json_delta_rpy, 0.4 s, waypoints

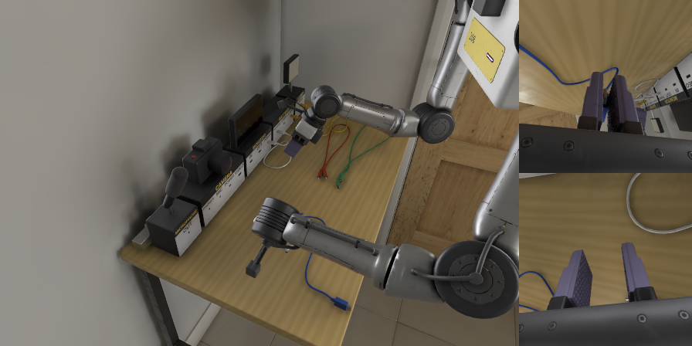R 485 -66 877, 49 16 -86, -12 -96 -25, 35. L 481 256 859, 3 -58 -81, 83 -45 34, 9. Base. Camera 413 824 1493, 15 -77 -62, -98 -17 -2

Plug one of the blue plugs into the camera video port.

{"right": {"position": {"x": 2.4, "y": 59.1, "z": 6.3}, "rotation": {"roll": 5.5, "pitch": -0.9, "yaw": 3.9}}, "left": {"position": {"x": 22.5, "y": -66.1, "z": 1.7}, "rotation": {"roll": -8.1, "pitch": -17.3, "yaw": -16.6}, "grip": 0.00}, "base": {"forward": 0.1, "left": 0.0, "turn_left": 0.0}}
